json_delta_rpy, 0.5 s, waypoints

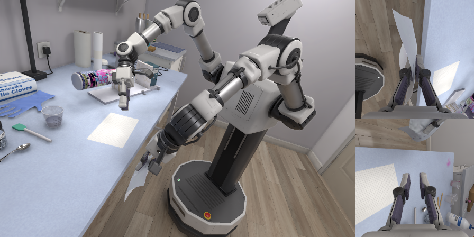R 669 -103 153, 29 70 -65, 55 44 72, 18. L 696 117 65, 27 -33 -90, 58 -69 43, 1. Camera 931 453 485, -61 -63 -49, -78 58 23

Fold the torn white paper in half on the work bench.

{"right": {"position": {"x": 47.9, "y": 4.2, "z": -29.2}, "rotation": {"roll": -1.9, "pitch": 20.5, "yaw": -27.4}, "grip": 0.15}, "left": {"position": {"x": 40.2, "y": -46.2, "z": -33.9}, "rotation": {"roll": -8.5, "pitch": -7.4, "yaw": 0.6}, "grip": 0.00}}
